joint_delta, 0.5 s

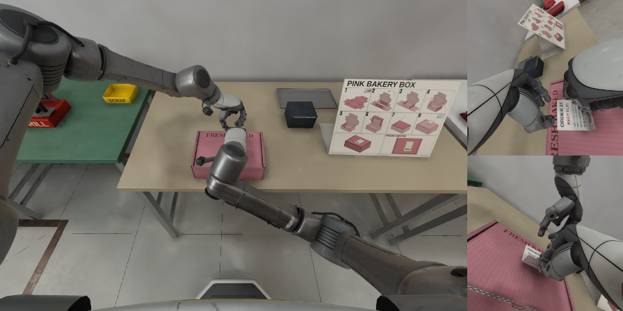R joints 28 9 -56 104 -28 -90 68, 603 -2 122, 37 -7 -93, 92 -13 37, 0, tips 17 43 134, 25 54 136, 7 57 134, -11 46 60. L joints 91 38 -116 76 -34 19 130, 680 4 155, 2 -1 -100, -40 91 -1, 27, tips 15 -29 134, 26 -72 135, 6 -72 135, -11 -43 71. Torso joints 767. Base. Head 0 52. Camera 132 0 679, 61 0 -79, 0 -100 0

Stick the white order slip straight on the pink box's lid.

R500499500499499499501500t494516493i499497499m499494497r500500501 L505491497496502496506499t500500500i500499500m500500500r500500500 B500500500
